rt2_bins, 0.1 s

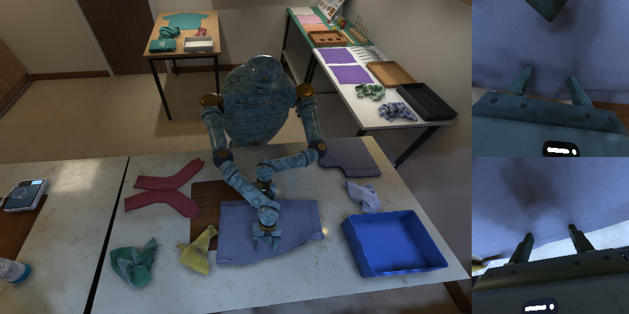R 770 -105 19, 42 -9 -90, 20 98 0, 69. L 577 -68 21, 42 -9 -90, -21 -98 0, 71. Base. Camera 994 -267 981, -60 10 -79, 18 98 -1

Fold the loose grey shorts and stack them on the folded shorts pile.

0 128 128 128 128 128 128 94 128 128 127 128 128 128 91 128 128 128
